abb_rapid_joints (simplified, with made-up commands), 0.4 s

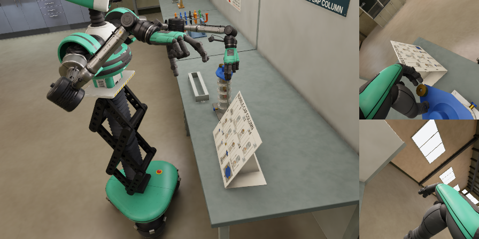R joints 75 70 -40 105 47 -74 29, 553 -405 1398, 47 -25 -85, 86 -8 50, 96, tips 15 -10 123, 24 103 125, 6 103 125, -10 40 66, -22 39 59. L joints 77 31 -73 52 108 -75 -68, 592 164 1078, 1 1 -100, -13 99 1, 44, tips 15 -17 124, 24 -77 125, 6 -76 125, -10 -40 66, -22 -39 59. Torso joints 406. Base. Camera 765 -1127 1740, -28 76 -58, 96 27 -11
T_ROB_R: MoveAbsJ [75.0,69.9,-39.7,105.2,47.4,-74.5,28.9], v10, fine, tool0;
T_ROB_R: g_MoveTo 96.0;
T_ROB_R: Set_thumb [15.3,-9.5,123.5];
T_ROB_R: Set_index [23.7,103.5,125.0];
T_ROB_R: Set_middle [6.1,103.4,125.1];
T_ROB_R: Set_ring [-9.8,40.2,65.7];
T_ROB_R: Set_little [-21.7,38.9,59.5];
T_ROB_L: MoveAbsJ [77.2,31.3,-73.2,52.2,108.3,-74.6,-67.8], v10, fine, tool0;
T_ROB_L: g_MoveTo 44.4;
T_ROB_L: Set_thumb [15.1,-17.1,124.0];
T_ROB_L: Set_index [24.1,-76.6,125.4];
T_ROB_L: Set_middle [6.3,-76.4,125.3];
T_ROB_L: Set_ring [-9.8,-40.1,65.9];
T_ROB_L: Set_little [-21.5,-39.0,59.4];
Set_torso [405.6];
Set_base [0.0,0.0,0.0];

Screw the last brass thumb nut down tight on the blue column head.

T_ROB_R: MoveAbsJ [75.0,69.8,-39.7,105.1,47.4,-74.5,28.9], v10, fine, tool0;
T_ROB_R: Set_thumb [15.4,-9.5,123.8];
T_ROB_R: Set_index [23.7,103.4,125.0];
T_ROB_R: Set_middle [6.0,103.3,125.1];
T_ROB_R: Set_ring [-9.9,40.2,65.8];
T_ROB_R: Set_little [-21.4,38.9,59.5];
T_ROB_L: MoveAbsJ [78.8,45.1,-82.4,81.6,83.1,-51.1,-2.4], v300, fine, tool0;
T_ROB_L: g_MoveTo 44.3;
T_ROB_L: Set_thumb [15.2,-17.3,124.0];
T_ROB_L: Set_index [24.0,-76.8,125.5];
T_ROB_L: Set_middle [6.3,-77.2,125.6];
T_ROB_L: Set_ring [-9.8,-40.0,65.7];
T_ROB_L: Set_little [-21.3,-39.1,58.7];
Set_base [-0.2,0.2,0.0];
